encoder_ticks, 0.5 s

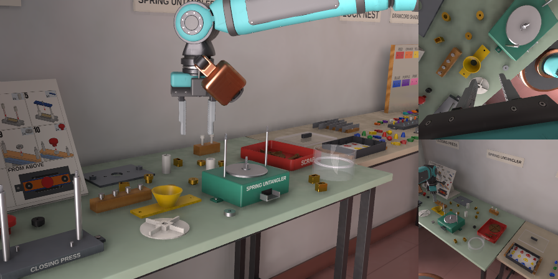R joints -31 -3 104 0 78 -112, 547 292 183, 0 -1 -100, -60 -80 0, 48. Camera -207 982 396, 70 -68 -23, -69 -72 2
1693,2019,3235,2043,2936,773,48

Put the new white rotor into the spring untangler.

1566,2073,3271,2050,2845,846,48
